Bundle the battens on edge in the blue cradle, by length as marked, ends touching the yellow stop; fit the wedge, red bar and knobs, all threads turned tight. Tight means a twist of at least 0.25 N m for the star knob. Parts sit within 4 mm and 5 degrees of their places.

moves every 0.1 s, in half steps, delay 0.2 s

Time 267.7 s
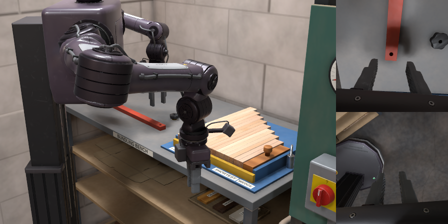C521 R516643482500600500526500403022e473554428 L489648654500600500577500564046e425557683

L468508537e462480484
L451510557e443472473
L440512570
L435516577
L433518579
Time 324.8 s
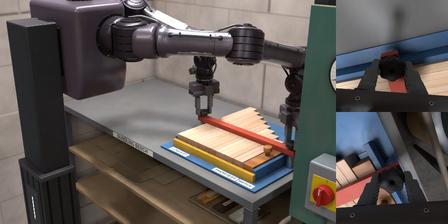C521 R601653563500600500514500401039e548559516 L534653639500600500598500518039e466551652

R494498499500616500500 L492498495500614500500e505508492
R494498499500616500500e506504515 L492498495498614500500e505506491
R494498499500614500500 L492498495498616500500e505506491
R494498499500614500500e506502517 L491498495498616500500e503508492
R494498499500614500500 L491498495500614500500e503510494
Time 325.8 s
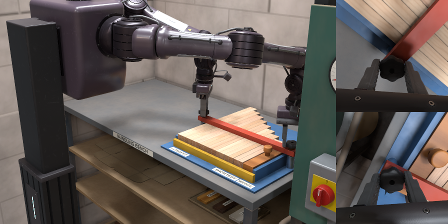C521 R601653563500600500412500547039e547561516 L535653638500600500456500410039e466551651

R496498500500614500500e503508512 L490498499500614500500e503504492
R496498500500616500500e503498512 L492498499500614500500e505504491
R496498500500614500500 L492498499500614500500e505496489
R496498500500614500500 L492498501500614500500
R496498500500596500500 L492498501502596500500
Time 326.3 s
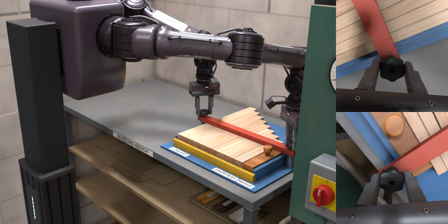C521 R601653563500600500502500600039e547562516 L534653638500600500400500498039e466550650

R496498500500552500500 L494498501502552500500
hold
R496496500500502500500 L494498501500502500500
hold
hold
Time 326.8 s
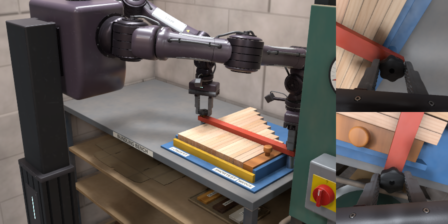C521 R601653563500600500545500589039e547563515 L534653638500600500409500542039e467546649

R496496500500500500511 L494498501500498500511
hold
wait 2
L494498499
hold
R496500500500482500500 L496498500500482500500
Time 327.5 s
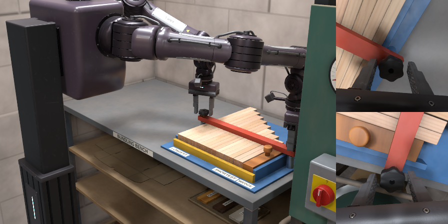C521 R601653563500600500545500589050e547563515 L534653638500600500409500542050e467546649

R496500500500436500500 L498498500500436500500
R496498502500400500500e504486515 L498500502500398500500
R496496502500388500500 L496500502500388500500
R496496500500386500500 L494498499500386500500
R496498500500386500500 L494498499500384500500
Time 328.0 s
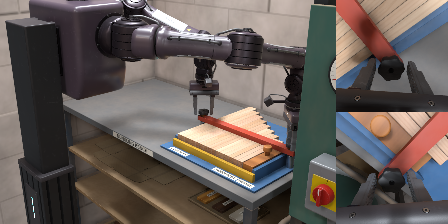C521 R601653563500600500482500598050e548561516 L534653638500600500402500478050e466552651

R496496500500386500500 L496498500500386500500
R496498500500386500500e504484515 L496498500500386500500
R496498500500384500500 L496498500500386500500e498528498
R496494500500384500500 L496498502500386500500e505510492
R496496502500386500500e503492512 L496498500500386500500e505500489
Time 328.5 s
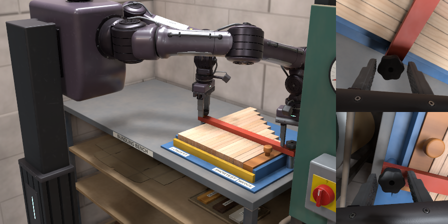C521 R601653563499600500404500528050e548557517 L534653638499600500476500403050e465560654

R496500500500386500500 L494502497500386500500e505504492
R496500498500386500500 L496498498500386500500e503508494
R496496500502386500500 L498496500500386500500e505504492
R496496500500386500500 L496498502500384500500e507502493
R496496500500386498500e501500510 L494498501500384500500e507500495
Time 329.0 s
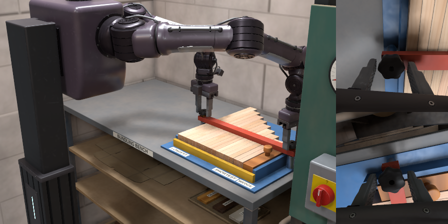C521 R601653563499600500432499427050e548553519 L534653638500600499576500435050e465560654

R496496502502386498500 L494498501500386500500e507504495
R496500498500386500500e501508508 L496498500500386500500e505506492
R498496500500386500500 L496498500500384500500e507502491
R496498498500386500500e501506508 L496498500500386500500e507500491
R498496502500384500500 L496498500500386500500e503500490
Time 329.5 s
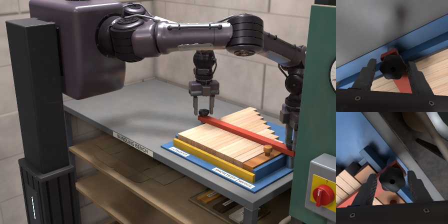C521 R601653563500600500534500406050e548552519 L534653638500600500592500539050e465560654

R494500497500386500500e501510508 L494500501500384500500e507506493
R496494502500386498500 L496498502500384500500e505504491
R496498498500386500500e499504508 L494498499498386500500e507504491
R498496502500384500500 L496498500498386500500e507500491
R496500500500386500500 L496500502500386500500
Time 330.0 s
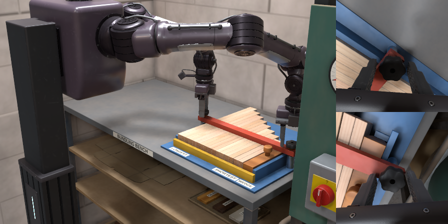C521 R601653563500600500599500488050e548553518 L534653638501600500507500600050e465560654

R496498502500404500460 L496498500500404500460e507512491
R496498500500448500460 L494498499500448500460
R496496500500486500460 L494498499500486500460
hold
R496498500500500500460 L496498500500500500460
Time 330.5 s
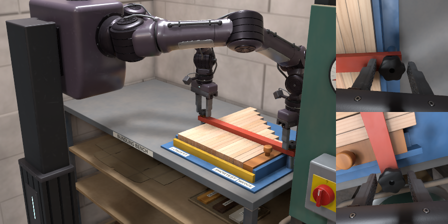C521 R601653563500600500585500552047e548550520 L534653638500600501444500583041e465561654

R496498500500500500490
R496498500500516500490 L496498500500516500500
R496498500500550500490 L496498500500556500500
R496498500500578500500 L496498500500588500500
R496498500500588500500 L496498500500600500500
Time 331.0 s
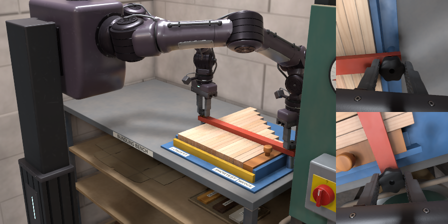C521 R601653563500600500593500537039e548551519 L534653638500600501461500592039e465560654

R496498500500590500500 L496498498500602500500
R496498500500590500500 L496498498500602500500e508476481
R494498499500590500500 L496498498500602500500
R494498499500590500500 L496498496500602500500
R494498499500590500500 L496498496500602500500
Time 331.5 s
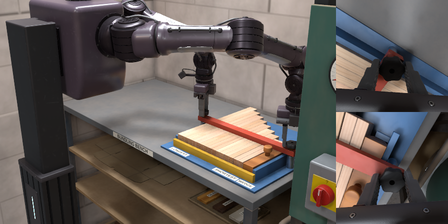C521 R601653563500600500589500453039e548556518 L534653639500600500554500584039e466553652

R494498499500590500500 L494498495500602500500e505498491
R494498499500590500500 L494498495500602500500e505508492
R494498499500590500500 L494498495498602500500e505510492
R494498499500590500500 L495498493498602500500e505508494
R494498499500590500500 L493498493500600500500e505506492
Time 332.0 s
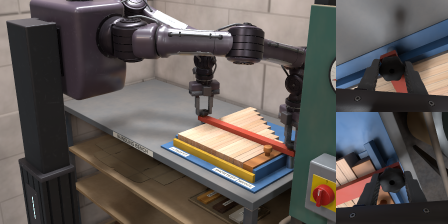C521 R601653563500600500522500402039e548559516 L534653639500600500600500503039e466551651

R494498499500590500500 L493498493500602500500e505506492
R494498499500592500500 L492498495498602500500e505506492
R494496499500470500500 L496496500500464500500e505504492
R496496500
hold
